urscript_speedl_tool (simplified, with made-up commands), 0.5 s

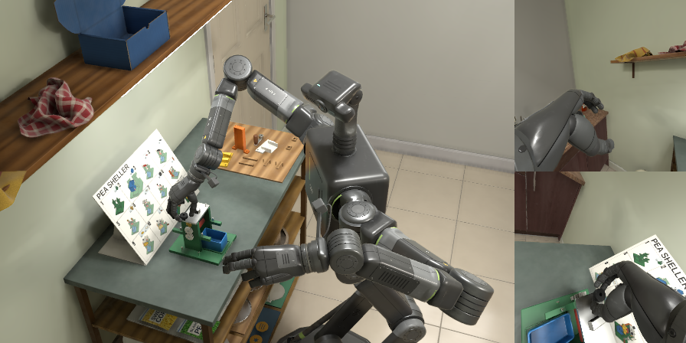R -280 1218 1416, 0 100 0, -93 0 -38, 27, tips 14 25 124, 24 67 125, 6 68 125, -10 41 62, -21 39 56. L -62 875 849, -67 65 35, 73 50 47, 61, tips 15 -8 124, 24 -85 125, 6 -85 125, -10 -40 66, -21 -39 59. Base. Camera 1382, -2 59 80, 100 3 0

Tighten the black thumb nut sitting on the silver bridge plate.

right: speedl(in_tool([0.001, 0.000, -0.001, 0.01, -0.01, -0.77]), a=5)
right: rq_move(184)
right: set_thumb([0.000, 0.000, 0.000])
right: set_index([0.000, 0.000, 0.000])
right: set_middle([0.000, 0.000, 0.000])
right: set_ring([0.000, 0.000, 0.002])
right: set_little([-0.001, 0.002, 0.004])
left: speedl(in_tool([-0.002, -0.001, 0.000, 0.00, 0.00, 0.00]), a=5)
left: rq_move(91)
left: set_thumb([0.000, 0.000, 0.000])
left: set_index([0.000, 0.000, 0.000])
left: set_middle([0.000, 0.000, 0.000])
left: set_ring([0.000, 0.000, 0.000])
left: set_little([0.000, 0.000, 0.000])
set_base([0.000, 0.000, 0.000])
